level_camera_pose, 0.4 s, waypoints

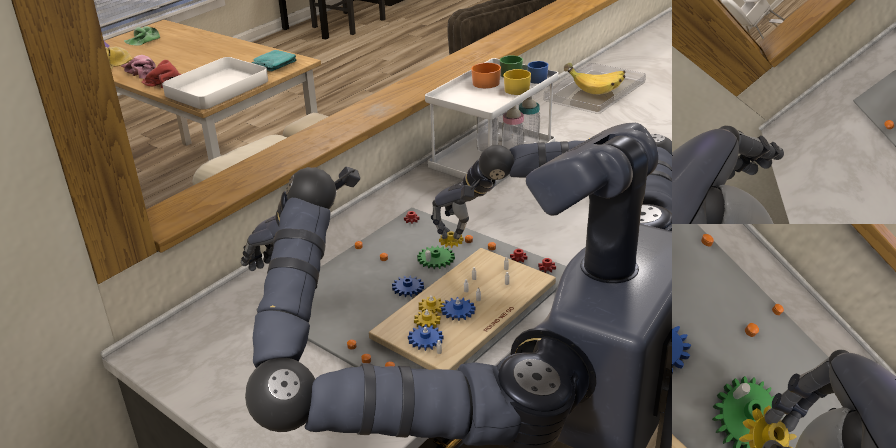R 163 1023 1603, 0 100 1, -83 0 55, 12, tips 15 32 124, 24 57 126, 7 60 125, -10 42 57, -22 42 51. L -159 789 1159, 0 100 0, 72 0 -69, 96, tips 15 12 123, 21 -106 124, 4 -106 125, -13 -107 122, -28 -104 102. Base. Camera 1109, -5 52 85, 100 10 0
R541756651500600501417500555012t500500500i500500500m500500500r500500500l500500500 L460697540500600500572500431096t500500500i500500500m500500500r500500500l500500500 B500500500

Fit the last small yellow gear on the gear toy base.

R545753625499600500406499535000t501514496i498493497m500493497r499501499l501499501
